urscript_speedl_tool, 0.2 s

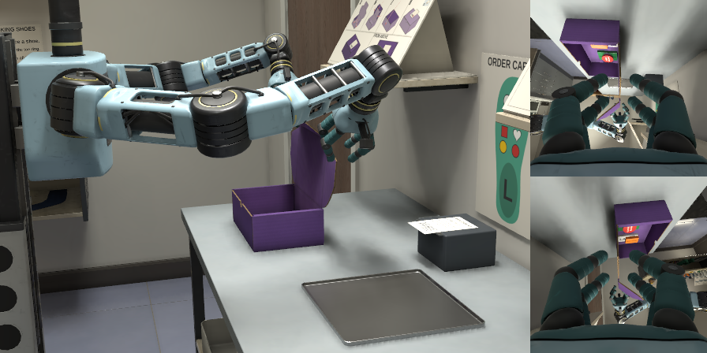R 141 300 1413, -24 76 60, -97 -12 -23, 27, tips 19 -22 131, 19 22 131, -19 22 131, -19 -22 131. L 53 297 1783, 10 72 -68, 98 6 21, 27, tips 19 22 131, 19 -22 131, -19 -22 131, -19 22 131. Base. Camera 1326, -1 24 97, 100 3 0

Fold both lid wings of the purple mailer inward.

speedl(in_tool([0.002, -0.002, 0.000, 0.00, 0.00, 0.00]), a=5) # right
rq_move(193) # right
set_thumb([0.000, 0.000, 0.000]) # right
set_index([0.000, 0.000, 0.000]) # right
set_middle([0.000, 0.000, 0.000]) # right
set_ring([0.000, 0.000, 0.000]) # right
speedl(in_tool([0.002, 0.003, 0.001, 0.02, 0.03, -0.04]), a=5) # left
rq_move(193) # left
set_thumb([0.000, 0.000, 0.000]) # left
set_index([0.000, 0.000, 0.000]) # left
set_middle([0.000, 0.000, 0.000]) # left
set_ring([0.000, 0.000, 0.000]) # left
set_base([0.000, 0.000, 0.00])
